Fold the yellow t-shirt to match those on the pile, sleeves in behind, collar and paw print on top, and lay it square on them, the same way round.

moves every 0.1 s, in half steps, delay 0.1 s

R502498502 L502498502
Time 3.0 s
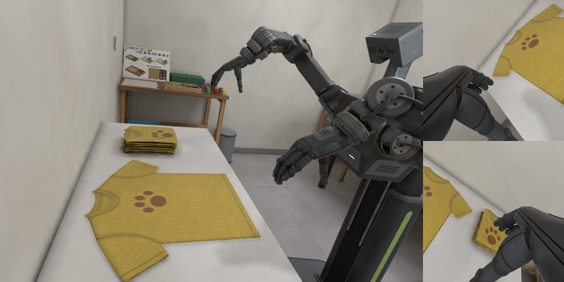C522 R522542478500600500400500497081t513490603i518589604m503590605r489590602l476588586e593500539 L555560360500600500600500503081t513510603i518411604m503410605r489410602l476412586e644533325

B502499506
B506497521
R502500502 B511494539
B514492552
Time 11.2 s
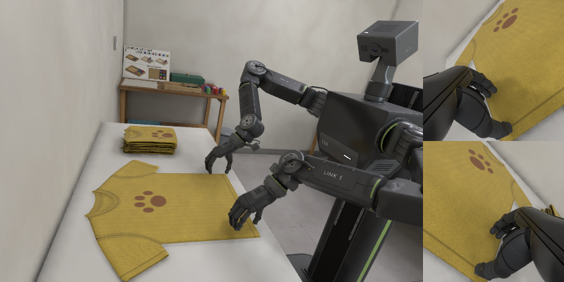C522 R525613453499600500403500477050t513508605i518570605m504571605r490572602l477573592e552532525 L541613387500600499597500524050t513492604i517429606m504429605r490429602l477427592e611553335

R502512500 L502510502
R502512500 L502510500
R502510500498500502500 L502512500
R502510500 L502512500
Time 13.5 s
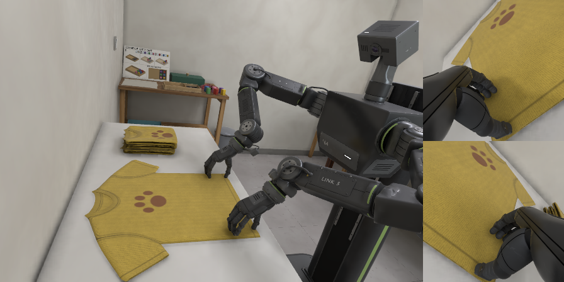C522 R525617453498600499403498477051t513508604i518570605m504571605r490572602l477573592e551535525 L541617387499600499597501524050t512492605i517430606m504429605r490430602l477428592e611555336

Rt500503500i500498500m500498500r500497500l500498500 L502504500t501484498i500508499m500504500
R500504500t500509500i500497500r500494500l500494500 L500504500500500502500t502473494i500514498m500508499r500504500l500503500
Rt501516499i500493499m500496499r500494500 Li500513498m500509499r500505500l500505500
Rt501520498i500491499m500495499r500495500l500496500 Lt501490498m500508499r500508500l500508500
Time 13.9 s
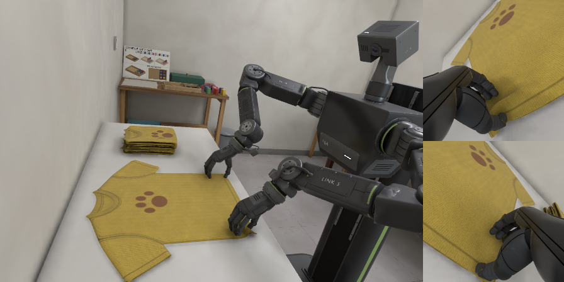C522 R525617453498600499403498477042t512513604i517567605m504569605r490567602l477568592e551535524 L541617387499600500597502524017t514469601i517442604m504437604r490436602l477434592e611556336

R502506502t501513499r500496500l500496500 L502502500t500502501i500504500m500506500r500509500l500509500
R502504502t500505500m500496500r500495500l500495500 L502502500t499506503r500508500l500507500
Rt500499501m500496501r500494500l500494500 L502504500t499506503i500500501m500502501r500506500l500505500
Rt500497501r500495500l500495500 L502504500t499506502l500504500
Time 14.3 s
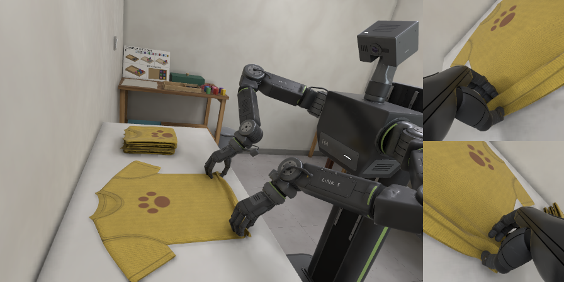C522 R524617453498600499403498477024t513526603i517561605m504564604r490561602l477562592e551536524 L541617387498600500597502524014t513471602i517445604m504443604r490446602l477444592e611556335

Rt500496501r500496500l500496500 Lm500501501r500502500
Lr500502500l500502500
R502506500t499496501 Lt500504501
Rt499494501i500501501m500501500r500502500l500502500 Lt500507502i500496501m500498501r500497500l500497500
Rt499491501i500504500m500503500r500506500l500506500 L502504500t500511502i500492501m500494501r500491500l500490500
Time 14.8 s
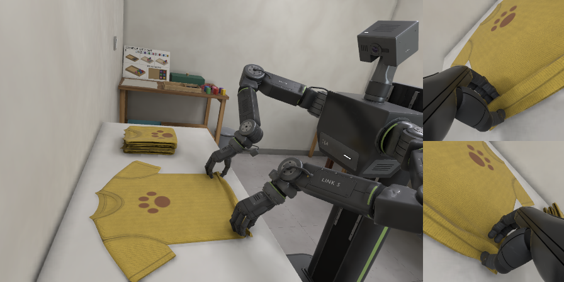C522 R524617453498600499403498477025t513524603i517561605m504562605r490557602l477559592e551536524 L541617387498600499597502524017t513473603i517445605m504443605r490448602l477446592e611556335

R504504502t499488501i500505500m500504500r500509500l501508500 Lt500514502i500489501m500491501r500490500l499487500
Rt500489501i500505500m500504500r500508500l500507500 Lt500514501i500490500m500491500r500491500l500489500
Rt500489502i500504501m500504501l500505500 Lt500513501i501492500m500492500r500492500
Rt500490501i500503501 Lt500512500i501494500l501497500
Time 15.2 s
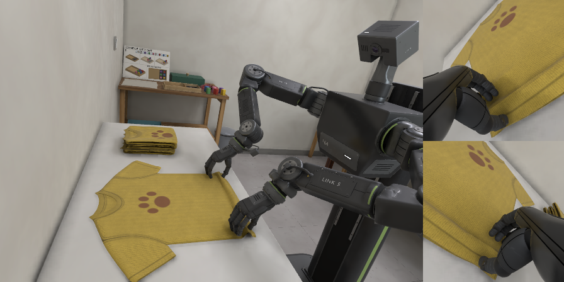C522 R525617453498600499403498477037t513516604i518566605m504566605r490567602l477568592e551536524 L541617387498600500597502524037t513483604i517434605m504434605r490436602l476433592e611556336

Rt500491501l500501500 L502504500t500511500m499496500
Rt500497500i500498500m500498500r500498500l500498500 Lt500507500i500501500m499500500r500501500l500502500
Rt501507500i500497500r500494500l500494500 Lt501493500i500503500m500501500r500504500l500504500
R502504500t501516498i500493499m500496499l500495500 Lt502479497i499509499m500505499
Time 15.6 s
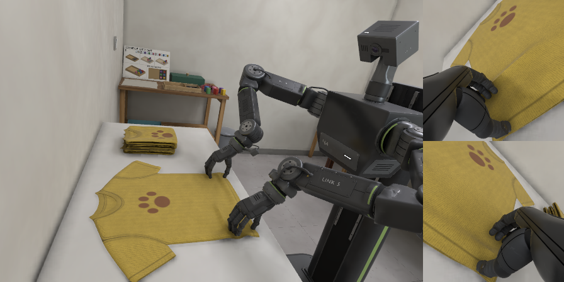C522 R525617453498600499403498477041t512513604i518566606m504566605r490565602l477566592e551535525 L541617387498600500597502524045t512489604i518433605m503432605r490435602l477434592e611556336

Rt502524495i500489498m500495499 Lt503468492i499514498m500508499
Rt502525492i500487497m500493498r500498500l500498500 Lt503468489i499516497m500509498l500502500
Rt501514496i500491498m500494499r500496500l500496500 Lt502481493m500508499r500504500l500504500
R502502502t500501501i500497500m500496500r500495500l500495500 Lt500498501i500505499r500506500l500506500
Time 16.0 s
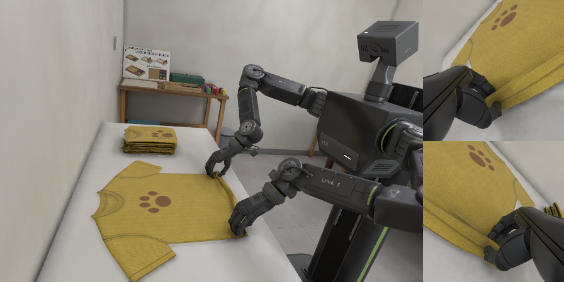C522 R524618453498600499403498477006t514538599i518554603m504559603r490560602l477562592e551536524 L540618387498600500597502524002t515458597i517446603m503441603r490438602l477437592e611556335

Rt499494504i500501501r500495500l500495500 L504502500t499505504i501502500m500502501r500507500l500507500
R502504502t499493503m500499501r500496500l500495500 Lt499508505i501501501r500505500
Rt499494502i500501501r500496500 L502504500t499508504i500500501r500504500l500504500
Rt500494502l500497500 Lt499507503i500499501m500500501r500503500
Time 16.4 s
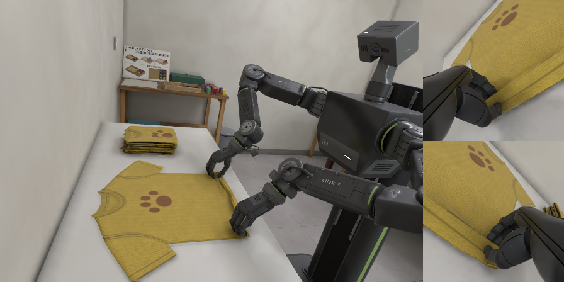C522 R525617453498600499403498477010t513533602i518555604m504557604r490555602l476556592e551536524 L541617387498600499597502524008t514465602i517446604m503443604r490445602l477444592e611556335

Rt500494502i500502501 Lm500500501l500503500
Rt500494502 Lt499504502i500498501r500502500l500502500
Rt499493502i500503501m500501501r500501500l500502500 Lt499506502i500497501m500499501r500499500l500499500
Rt499489502i500504501m500502501r500505500l500505500 Lt499511502i500495501m500498501r500495500l500494500
Rt499488502i500505501m500503501r500507500l501507500 Lt499513502i500494501m500497501r500492500l500492500
Rt500488502r500506500l501506500 Lt500513501m500497500
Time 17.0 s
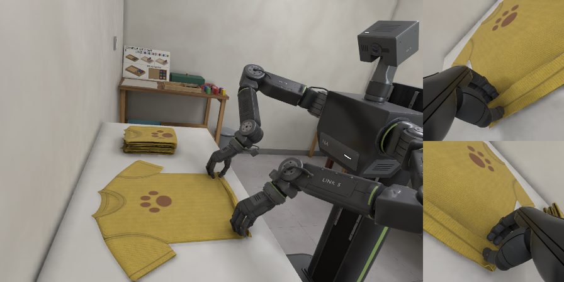C522 R525617453498600499403498477016t513528603i517557605m504557605r490556602l476557592e551536524 L541617387498600499597502524015t513471603i517444605m503443605r490444602l477443592e611556335

Rt500488502i500504500m500503500 L500506500t500513501i500495500m500496500
Rt500488502 Lt500512501
R502504500t500488502i500503500m499502500 L500504500t500511501i501496500
Rt500493501i500499500m500499500r500498500l500498500 Lt500505501i501501500m500501500r500502500l500502500
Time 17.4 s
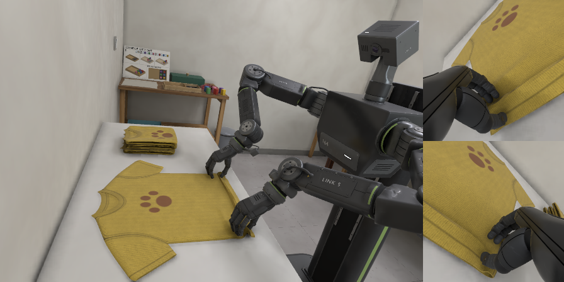C522 R524617453498600499403498477024t513524603i518560605m504560605r490560602l477562592e551536524 L541617387498600500597502524027t513479604i517440605m503439605r490440602l477438592e611556335

Rt500502500i500497500m500499500r500495500l500495500 L502504500t501493499i500504500r500505500l500504500
R502506502t501511498i500493499m500497500 Lt502481495i499510498m500504499
Rt502518495i500490498m500496499 Lt503470489i499514496m500507498
R500504502t502521493i500489497m500494499r500498500l500498500 Lt503474489i500514496m500508498r500502500l500502500
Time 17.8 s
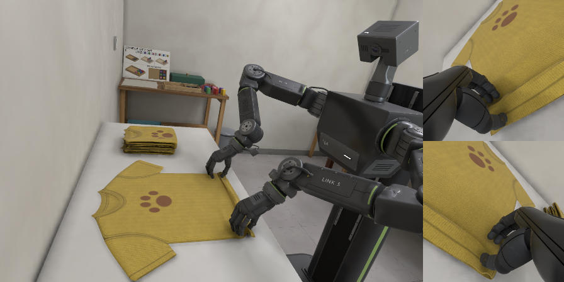C522 R525617453498600499403498477018t513527603i518556605m503558605r490556602l477558592e551536524 L541617387498600500597502524014t514470602i517446604m503442604r490444602l477442592e611556335

Rt502517493i500490497m500494498r500497500l500497500 Lt502485494m500506499r500503500l500503500
Rt500506498i500495499m500496500r500497500l500496500 L502502502t501492498i500507499r500503500l500504500
R502502500t500501500i500497499m500498500r500497500 Lt500496500i499506499m500503500r500504500l500504500
R502504500t499498502i500498500m500499501r500497500l500497500 Lt499500501i499504499m500502500r500504500l500504500
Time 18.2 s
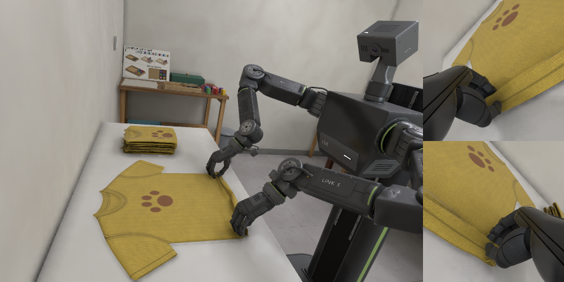C522 R525617453498600499403498477003t514538600i518552604m503554604r490553602l477554592e551536525 L541617387498600499597502524001t515461600i518448604m503446604r490447602l477445592e611556335

Rt499496502i500499500r500497500 Lt499503502i500503500m500501501l500503500
Rt499495502i500500501m500500501l500498500 Lt499504502i500502500r500502500l500503500
Rt499495502 L502506500t499505502i500501501
Rt499495502i500501501r500499500l500499500 L502506500r500501500
Rt499495502r500501500l500501500 Lt499504501i500499500r500499500l500499500
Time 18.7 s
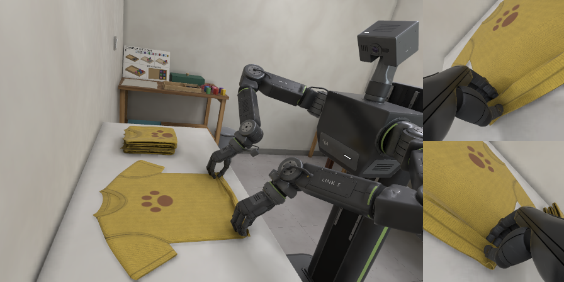C522 R525617453498600499403498477006t513534602i518551605m503553605r490550602l477551592e551536524 L541617387498600499597503524006t513467603i517449605m503448604r490451602l477450592e611556335

Rt499493502m500499500r500503500l500503500 L502504500t499505501r500498500l500498500
Rt499492502 Lt499506502m500500501r500497500l500497500
Rt499494502i500499500m500498500r500499500l500499500 Lt499504502i501501501m500501501r500499500l500499500
R502504502t500500501m500499500r500496500l500496500 L502506500t500499500i501500500r500502500l500502500
Rt501511496i500493498m500497499 L502506500t501486495i500507498m500504499r500504500l500504500
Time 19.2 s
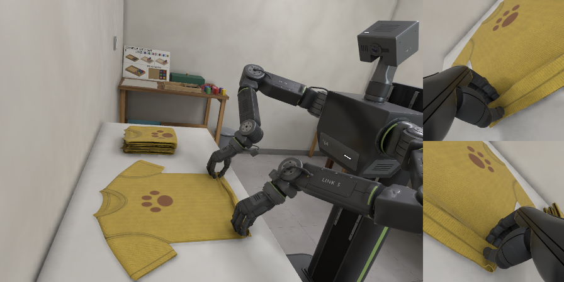C522 R524617453498600499403498477007t513532603i518551605m503552605r490551603l477553592e551536524 L541617387498600499597502524007t513468604i518449605m503448605r490449602l477447592e611556335

Rt503521490i499488495m500494497r500497500l500497500 Lt503477489i499513495m500507497r500504500
Rt503523488i499486494m500493497r500498500 L502504500t503478489
Rt503523487i499486494 Lt503477487i499514494m501507497
Ll500501500
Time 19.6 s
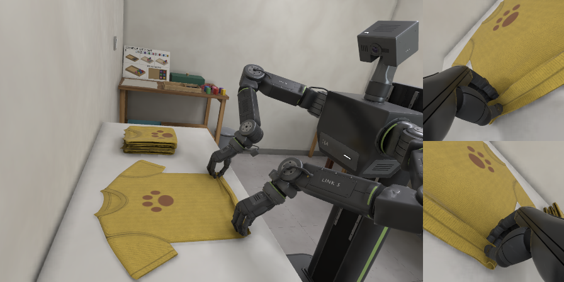C522 R525617453498600499403498477002t513536602i517549604m503551604r490547603l477549592e551536525 L541617387498600500597502524001t513463602i516450604m504450604r490453602l476451592e611556335

Rm501493497l500499500 Lt503477487i500515494r500501500
Rt504523487i500485494m501492497r500499500 L500504500m500507497
Lt503477487
R500506500 Lt503476487r500501500l500501500
R500504500t503524487r500499499l500499500
L502506500
Li499516494
Ri498484494m500492497r500499500 Lm501508497
hold
Lt503476486
Rt503525486m500491497r500499500 Lr500501500l500501500
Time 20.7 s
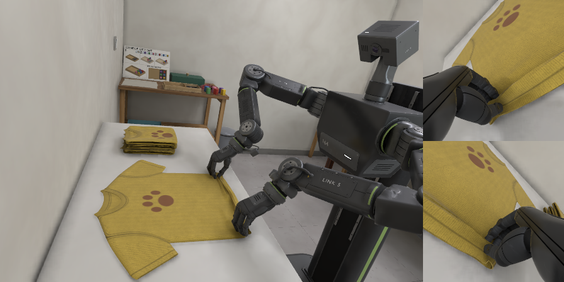C522 R524617453498600499403498477001t514536603i520549605m503550605r490545602l476546592e551536525 L541617387498600499597503524000t514463602i518450605m504451604r490455602l476454592e611556335

Rl500499500
R502502500 L500502500
R502488500500498498500i497484493r500499500 L500488500500500496500
R502472500502498496500 L500472500i499516493
R502452500 L500452500500500496500
R504438500m501491496 L502438502502500496500t503475486
R504432502500500498500t503526486 L504430502
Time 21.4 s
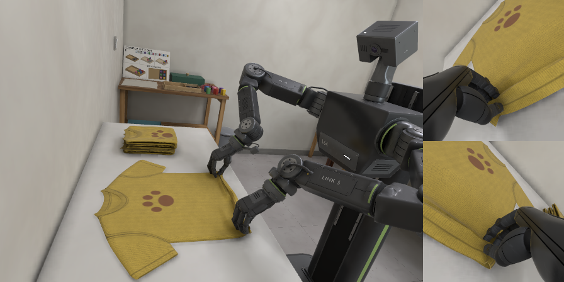C522 R524613453499600500403499476000t514536602i522548605m503550605r490544602l476546592e552532526 L540613387500600500597500524000t515463603i520450605m504451604r490455602l476454592e612554335

R504428502500500498500 L504426502500500498500m500508497
R504424504r500499500l500499500e513472509 L502424502e502462498
R504424504m500490496e519454514 L504424504e502452502
R505422507 L503422506i497517493r500501500e500442502
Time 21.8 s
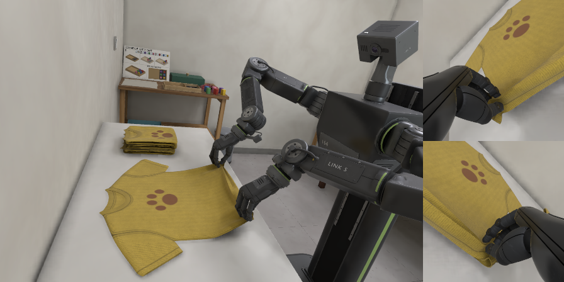C522 R525602453500600500403500476000t512538602i522547605m504550605r490544602l476546592e554526528 L541602387501600500597499524000t515462602i520450605m504453604r490455602l476454592e612548335

R505422507r500499500 L505420507m500506497l500501500e499436506
R505422507 L505422507e501436506
R505424509t505524486 L505422507t501476486e503432508
R505426509 L507426509e505434509
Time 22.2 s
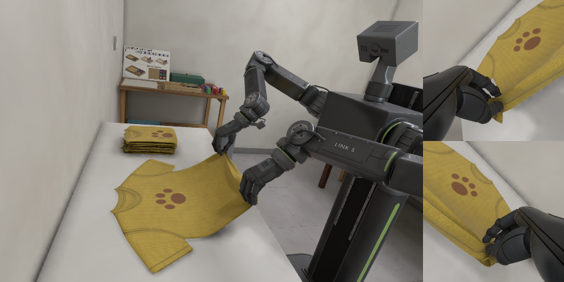C522 R525592454500600500403500476000t512538602i522546604m504550605r490543602l476545592e557521530 L541592388500600500597500524000t516462602i522450605m503454604r490456602l476455592e612541335

R507428509 L507430509i495518493e507434511
R507432509 L507434509e507438513
R507440509 L507440509e509442513
R505458507 L505456507t502476486e505458511
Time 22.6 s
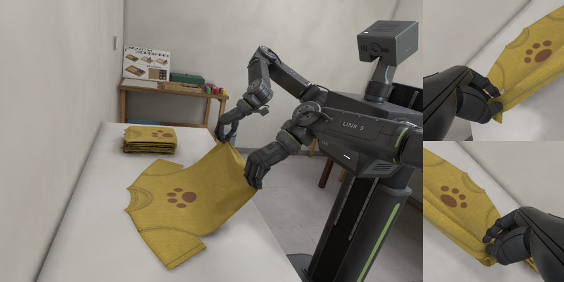C522 R526580455500600500403500476000t512538602i522546604m504550605r490543602l476545592e561515534 L542580389500600500597500524000t514462602i519449606m503455604r490456602l476455592e614528337

R504476504 Li498519492m501506498r500501500
hold
Lt503476486
hold
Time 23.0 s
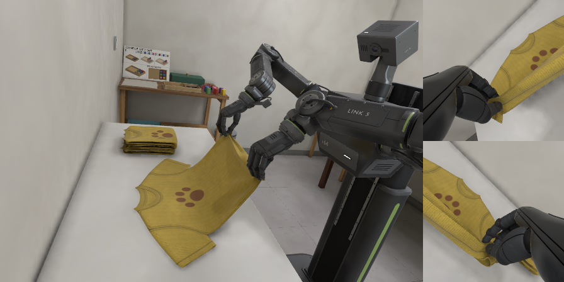C522 R526576455500600500403500476000t512538602i522546604m504550605r490543602l476545592e562513534 L542576390501600500597499524000t514461602i515449606m503455604r490457602l476455592e614525338

hold
Ll500501500
hold
R502498502
R504498502
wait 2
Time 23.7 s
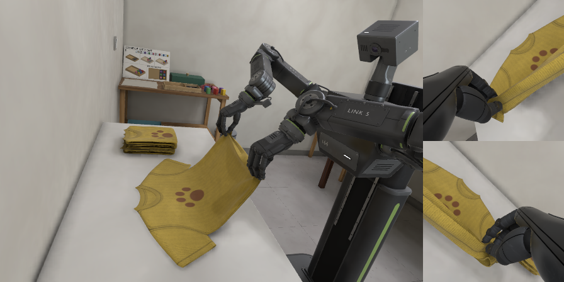C522 R526576456500600500403500476000t512538602i522546604m504550605r490543602l476545592e562513534 L542576390501600500597499524000t514461602i515449606m503455604r490457602l476456592e614525338

hold
hold
R504482504 L506482503e504484504
R508466505 L508466505e509466509
R509450507 L511448507e515450514
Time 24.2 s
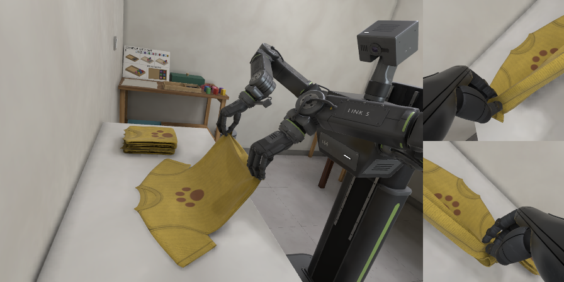C522 R527575456500600500403500476000t512538602i522546604m504550605r490543602l476545592e563513535 L542575390501600500597499524000t514461602i515449606m503455604r490457602l476456592e615524338

R513442509 L513442509e519446514
R513438511 L513436509e519450514
R513434511 L513434509e518450516
R513432511 L513430511e520450518
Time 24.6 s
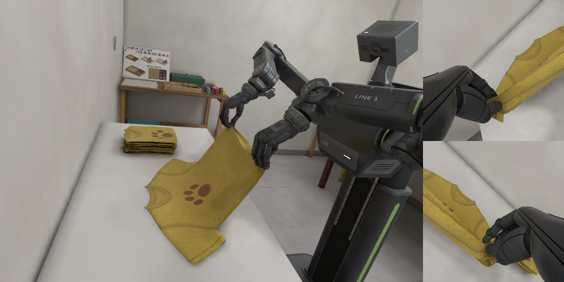C522 R528566457500600500403500476000t512538602i522546604m504550605r490543602l476545592e566510537 L544566391500600500597500524000t514461602i515449606m503455604r490457602l476456592e618516340

R513430513e529468511 L515428514e520452518
R515426514e535460508 L515426514e522450522
R515424514e537460508 L515424514e524450523
R515424514e540460506 L514424516e522452524
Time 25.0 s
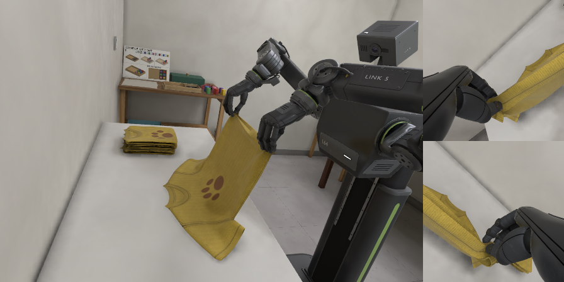C522 R530555459500600500403500476000t512538602i522546604m504550605r490543602l476545592e571504539 L546556393501600500597499524000t514461602i515449606m503455604r490457602l476456592e621508343

R514424516e542460506 L514422516e523452527
R512422517e539466508 L514422518e523452529
R514422518e533474508 L514422518500500502500e521456528
R514422520e527480509 L514422520e515464526
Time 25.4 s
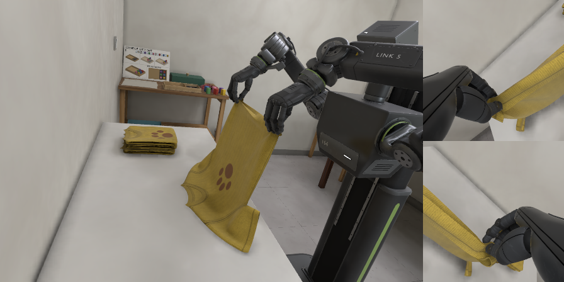C522 R532544461500600500403500476000t512538602i522546604m504550605r490543602l476545592e577499540 L547544395501600500597499524000t514461602i515449606m503455604r490457602l476456592e625501347

R512424519e531478507 L514424520e512468523
R512424519e536472504 L514426520e513464528
R512426519e534474504 L512426519e517460534
R512428519e530480503 L512428519e515462534
